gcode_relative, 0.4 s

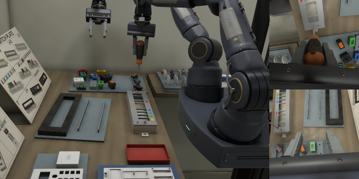R 499 -379 265, 1 67 -75, 100 -1 0, 49. L 319 -273 220, 0 0 -100, 97 -25 0, 33. Base. Camera 481 869 529, -12 -91 -38, -99 10 7

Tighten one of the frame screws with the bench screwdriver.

T2 G91 G1 X-0.2 Y-0.9 Z-15.5 A0.2 B-0.4 C6.6 S0.0
